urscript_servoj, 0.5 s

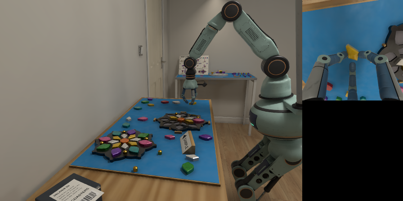R joints 7 25 114 0 33 -60, 417 -54 71, -2 -1 -100, 60 80 -2, 29, tips 0 -22 147, 21 13 147, -18 10 146. Torso joints 260. Base. Camera 359 1228 433, 24 -94 -26, -97 -24 -3
servoj([0.1135, 0.4346, 1.9956, 0.0018, 0.5802, -1.0436])
rq_move(203)
set_thumb([0.000, -0.022, 0.147])
set_index([0.021, 0.013, 0.147])
set_middle([-0.018, 0.010, 0.146])
set_torso([0.260])
set_base([0.000, 0.000, 0.0000])

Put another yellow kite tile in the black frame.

servoj([-0.0271, 0.4494, 1.9639, 0.0008, 0.6230, 0.0843])
rq_move(208)
set_thumb([0.000, -0.021, 0.146])
set_index([0.019, 0.011, 0.147])
